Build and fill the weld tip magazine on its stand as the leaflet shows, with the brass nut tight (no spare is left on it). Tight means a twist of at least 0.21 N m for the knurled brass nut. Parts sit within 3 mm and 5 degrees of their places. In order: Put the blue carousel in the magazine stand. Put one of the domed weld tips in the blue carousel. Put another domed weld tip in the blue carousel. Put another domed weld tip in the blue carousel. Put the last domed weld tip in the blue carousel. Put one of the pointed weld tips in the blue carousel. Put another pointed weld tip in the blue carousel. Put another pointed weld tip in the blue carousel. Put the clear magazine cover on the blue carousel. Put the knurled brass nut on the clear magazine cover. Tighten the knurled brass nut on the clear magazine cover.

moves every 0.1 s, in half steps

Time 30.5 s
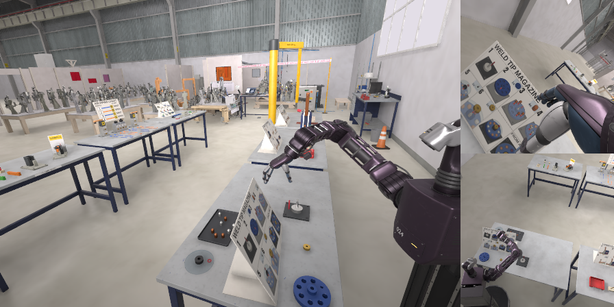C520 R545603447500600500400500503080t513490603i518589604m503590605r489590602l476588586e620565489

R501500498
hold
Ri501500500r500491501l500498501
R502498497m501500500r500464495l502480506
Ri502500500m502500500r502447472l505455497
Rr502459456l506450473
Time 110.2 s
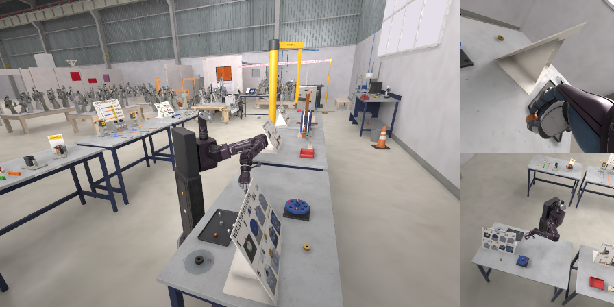C520 R521657522500600500483500401008t512528604i520550606m505549606r492535547l482535543e548610606

R617492483500468500500
R618492482500468500500
R618492482501470498500
R616492481501470498500
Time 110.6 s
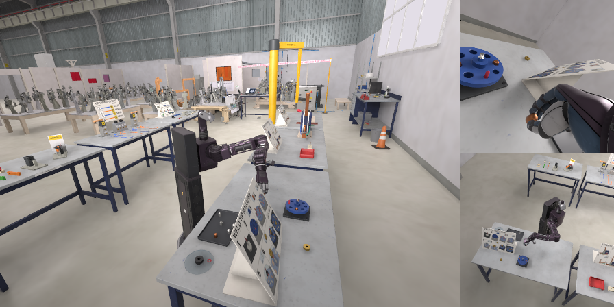C520 R542656518499600500502500400008t512528604i520550606m505549606r492535547l482535543e549611608

R616492481499470497500
R616490481499470497500
R616490481499472497500
R616492481499474497500
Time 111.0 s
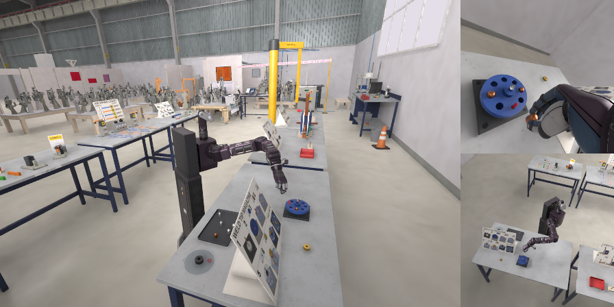C520 R570654514500600500524500403008t512528604i520550606m505549606r492535547l482535543e549613603

R616494481499476497500e497508448
R614502481499476497500
R607518482499478497500
R581536486499484497500
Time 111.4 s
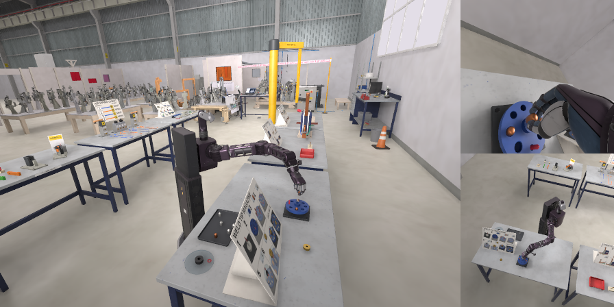C520 R592657511499600500539500408008t512528604i520550606m505549606r492535547l482535543e549616592

R546552492
R516544495t500512496r499501500
R501522498
hold
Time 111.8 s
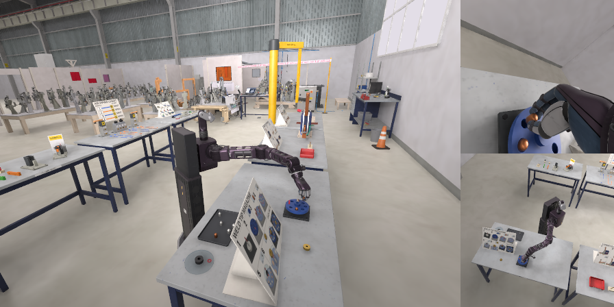C520 R596664510500600500541500409008t512528604i520550606m505549606r491536547l482535542e549622587

R497500501
hold
hold
R496506503
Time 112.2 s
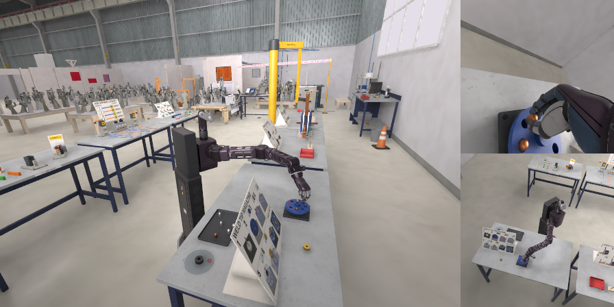C520 R596664510500600500541500409008t512528604i520549606m505549606r491536547l482535542e549622587

R495516504
R496520503
R497516501
R497514501
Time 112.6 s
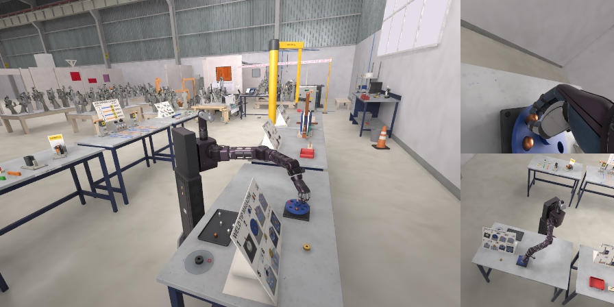C520 R596668510501600500541500409008t512528604i520549606m505549606r491536547l482535542e549624588

R496512503
R498508503
hold
hold
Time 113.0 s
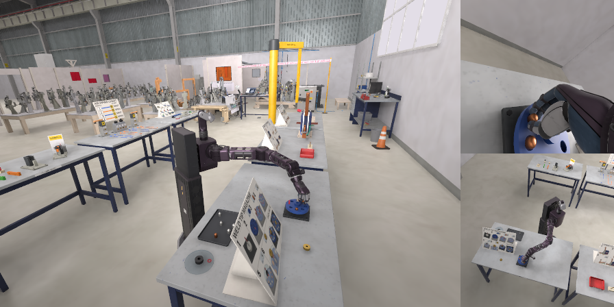C520 R596670510501600500541500409008t511528604i520549606m505549606r491536547l482535542e549625588

hold
hold
hold
R496498503
Rt502512496
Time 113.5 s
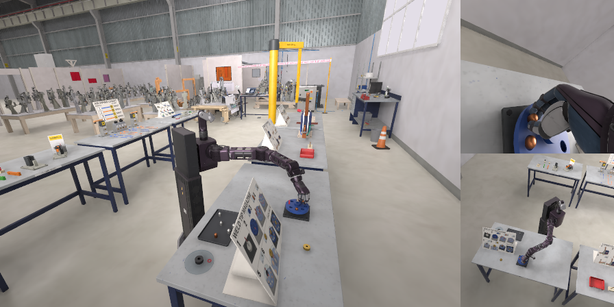C520 R596670510501600500541500409008t511528604i520549606m505549606r491536547l482535542e549625588

hold
hold
Rt501506499i499496499m500497499
R499496502t499500500i500499500m500499500
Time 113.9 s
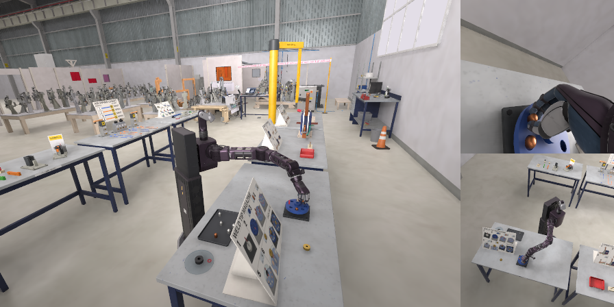C520 R596670510501600500541500409009t512527604i520550606m505549606r491536547l482535542e549625588

R499494502t500498500i500502500m500502500
R497490501t500496500i500504500m500504500
R496470503t501495499i500507499m500508499r500500501l500500501
R492448502t501497500m500506500r500500503l500498504e497466498
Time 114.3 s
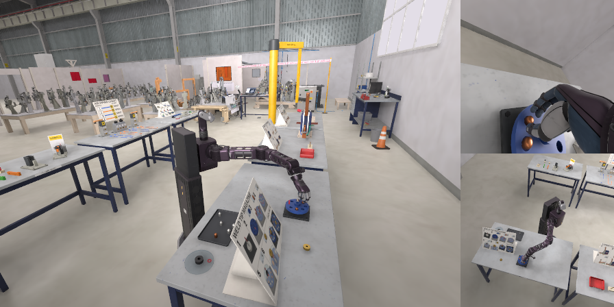C520 R596667510501600500541500409017t512524604i520554605m505554606r491536547l482535543e549624588

R471430507500502500500i500503500m500503500r500499504l500499503
R444426510500508500500r500498506l501499505
R416446515500512500500i500499500
R396474517500516500500l501499503
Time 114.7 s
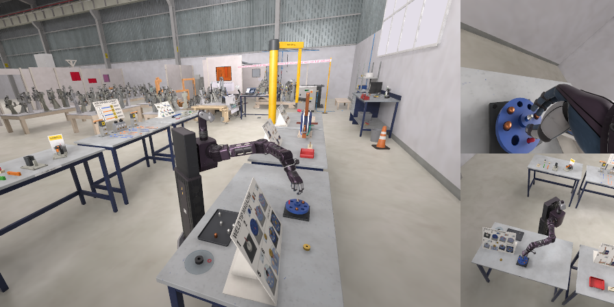C520 R584654512501600500536500407022t512522604i520556605m505557606r491534554l482533549e549615594

R386494519501518503500r500500502l500500501
R384502519501518503500l500500501
R384504519501520503500l500500501e497480535
R384504519499520502500
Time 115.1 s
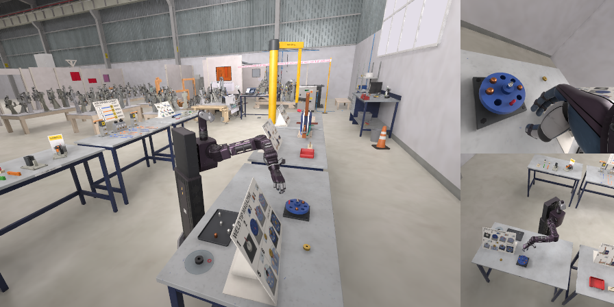C520 R564654515501600500525500403021t512522604i520556605m505557606r491534555l482533550e549610604

R383504521500522500500
R381506520502524501500
R383506521501524503500
R384504519501524503500
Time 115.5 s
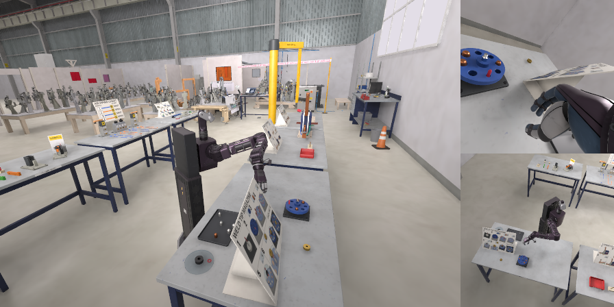C520 R538655519501600500508500400021t512522604i520556605m505557606r491534556l482533550e548607607

R384504519501524503500
R382504518500524500500
R381506516500524500500
R383506508501526503500
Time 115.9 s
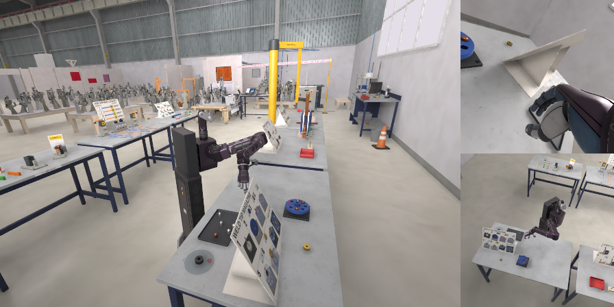C520 R514656522501600500491500400021t512522604i520556605m505557606r491534556l482533550e547605604

R387508485501526503500
R398510461502524501500
R415512431500524500500
R434510410499524502500
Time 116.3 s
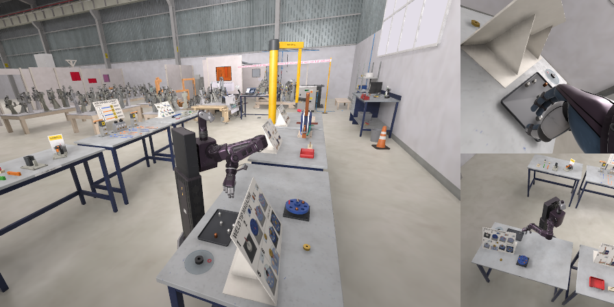C520 R495658512501600501474501403021t512522604i520556605m505557606r491534556l482533550e545605586

R448510400499522502500
R456510395499522502500
R460510392497520501500
R462510392497520501500
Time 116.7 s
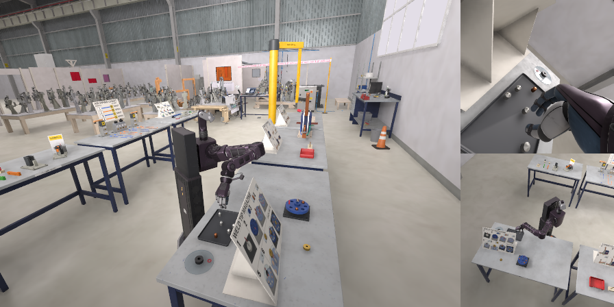C520 R487660494500600501462501408021t512522604i520556605m505557606r491534556l482533550e538610566

R461510393498520499500
R463512394498518499500
R462518396497516501500
R467526403496512500500
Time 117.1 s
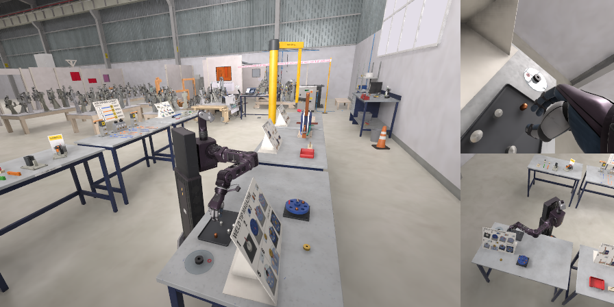C520 R480663472500600502450501413021t512522604i520556605m505557606r491534556l482533550e526619549

R478536433496508500500
R489540462
R498528487
R501510498498500499500
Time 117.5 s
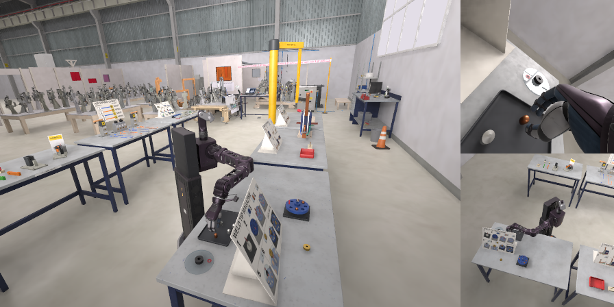C520 R476671462500600500447500415021t512522604i520556605m505557606r491534556l482533550e518625542

hold
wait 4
R503498504
hold
hold
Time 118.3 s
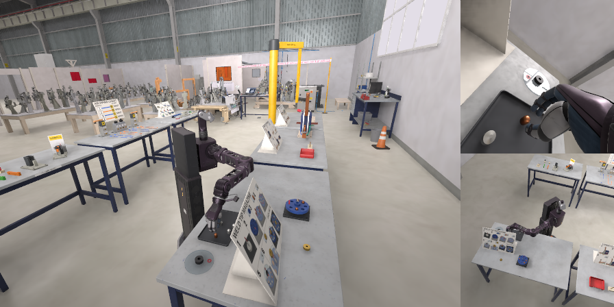C520 R477671462500600500447500415021t512522604i520556605m505557606r491534556l482533550e518625542

hold
R497516498t500498500i500502500m500502500
R494532494
R494538494
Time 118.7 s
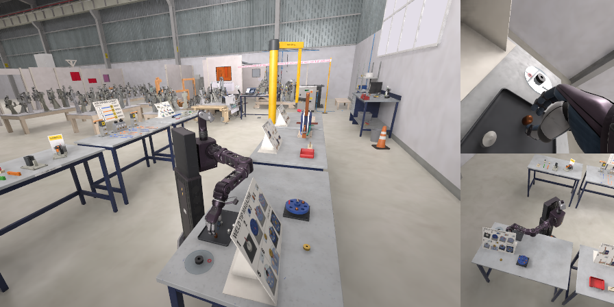C520 R476675461500600500447501415025t512521605i520558605m505558606r491534556l482533550e517626541

R498530499
hold
R500504504
hold
hold
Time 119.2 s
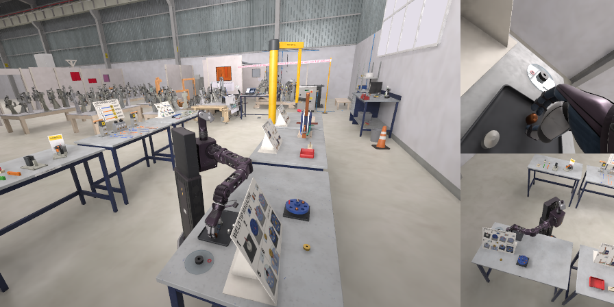C520 R476678460500600500447500415025t512520605i520558605m505559606r491534556l482533550e517626541

hold
Rt501506500i500496500m500494500
hold
Rt500505500i500496500m500494500
Rt500505500i500495500m500494500
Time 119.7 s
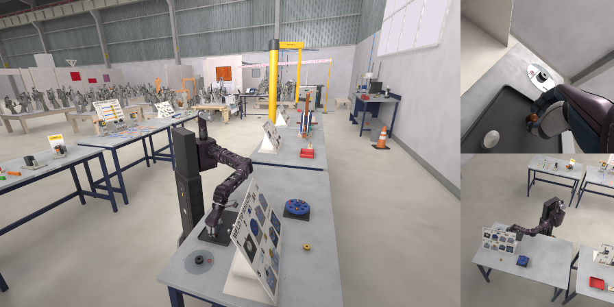C520 R476678460500600500447500415014t513526605i520554605m505552606r491534556l482533550e517626541

Rt500504500m500494500
Rt500501500i500495500
Rt500499500i500495500m500500499
Rt500505498i499499499m500497498
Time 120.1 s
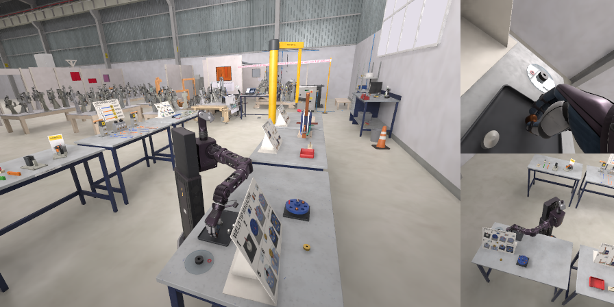C520 R476678460500600500447500415011t513525605i520549606m505550606r491534556l482533550e517626541

Rt501511497i499499499m500495498r500500499l500500499
Rt501512497i499498499m500494498r500500497l501500498
R501486503
R501462503i499496499r500500498l501500498
